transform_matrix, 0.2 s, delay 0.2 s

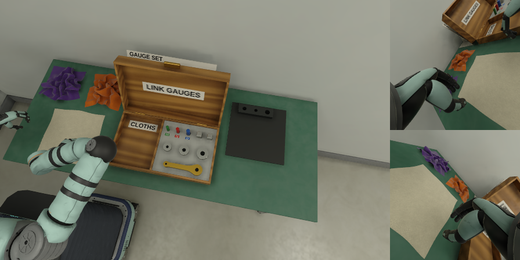R 376 -59 118, 0 -1 -100, 100 0 0, 30, tips 13 18 104, 18 61 106, 3 61 105. L 438 170 174, 5 -5 -100, -90 43 -7, 25, tips 13 -22 104, 18 -58 105, 3 -60 105. Base. Camera 200 -653 1107, 35 7 -93, 19 -98 0
right matrix: -0.004 1.000 0.000 0.376 1.000 0.004 -0.006 -0.059 -0.006 0.000 -1.000 0.118; gripper: 0.030; thumb: 0.013 0.018 0.104; index: 0.018 0.061 0.106; middle: 0.003 0.061 0.105
left matrix: -0.435 -0.899 0.049 0.438 -0.900 0.432 -0.053 0.170 0.027 -0.067 -0.997 0.174; gripper: 0.025; thumb: 0.013 -0.022 0.104; index: 0.018 -0.058 0.105; middle: 0.003 -0.060 0.105
base: 0.000 0.000 0.000

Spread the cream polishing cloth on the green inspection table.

right matrix: -0.005 1.000 0.000 0.367 1.000 0.005 -0.006 -0.065 -0.006 0.000 -1.000 0.086; thumb: 0.013 0.018 0.105; middle: 0.004 0.061 0.105
left matrix: -0.249 -0.969 0.004 0.423 -0.969 0.249 -0.002 0.162 0.001 -0.004 -1.000 0.134; gripper: 0.030; thumb: 0.012 -0.018 0.104; index: 0.018 -0.061 0.105; middle: 0.003 -0.061 0.106
